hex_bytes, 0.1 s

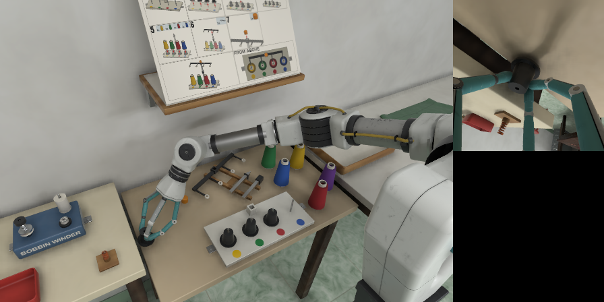R -217 747 518, -44 80 -41, 69 1 -72, 17, tips 0 -34 199, 4 3 199, -5 3 199. Camera 787, 1 63 78, 100 -2 0

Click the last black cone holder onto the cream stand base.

88A875734837802847E4F800800800800800800800800800
